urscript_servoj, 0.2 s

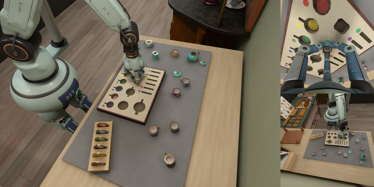R joints -21 27 117 -6 29 21, 385 158 59, 0 0 -100, 100 8 0, 17, tips 0 -16 147, 15 8 146, -15 8 147. Torso joints 280. Base. Camera 660 -344 682, -28 53 -80, 93 36 -8
servoj([-0.3702, 0.4698, 2.0501, -0.0968, 0.5023, 0.3719])
rq_move(225)
set_thumb([0.000, -0.016, 0.147])
set_index([0.015, 0.008, 0.146])
set_middle([-0.015, 0.008, 0.147])
set_torso([0.280])
set_base([0.000, 0.000, 0.0000])

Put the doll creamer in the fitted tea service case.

servoj([-0.3702, 0.4688, 2.0505, -0.0968, 0.5022, 0.3718])
rq_move(251)
set_thumb([0.000, -0.009, 0.144])
set_index([0.007, 0.004, 0.142])
set_middle([-0.007, 0.002, 0.142])
